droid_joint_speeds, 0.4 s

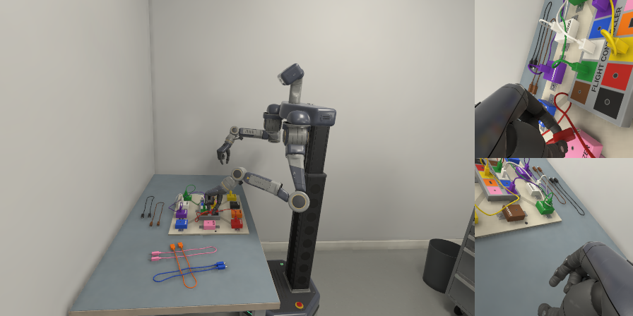R joints 105 65 -92 101 94 -69 -41, 359 -370 964, -8 11 -99, 82 57 0, 13, tips 15 27 124, 15 67 125, 6 44 74, -10 40 66, -21 39 60. L joints 82 27 -103 109 9 -63 -8, 463 197 885, 20 31 -93, -85 52 0, 2, tips 15 -34 124, 16 -56 125, 7 -45 63, -10 -43 57, -22 -42 51. Torso joints 652. Base. Camera 499 1340 1485, -13 -95 -27, -99 12 5

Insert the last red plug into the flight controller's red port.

[0.01, 0.00, 0.00, 0.01, 0.00, 0.00, 0.00, 0.86, 0.000, 0.000, 0.000, 0.000, 0.000, 0.000, 0.000, 0.000, 0.000, 0.000, 0.000, 0.000, 0.000, 0.000, 0.000, -0.49, -0.39, 0.29, -0.20, -0.85, -0.19, 0.41, 1.00, 0.001, -0.003, -0.001, -0.001, -0.002, 0.000, 0.000, 0.000, 0.000, 0.000, 0.000, 0.000, 0.000, 0.000, 0.000, 0.000, 0.000, 0.000, 0.000]
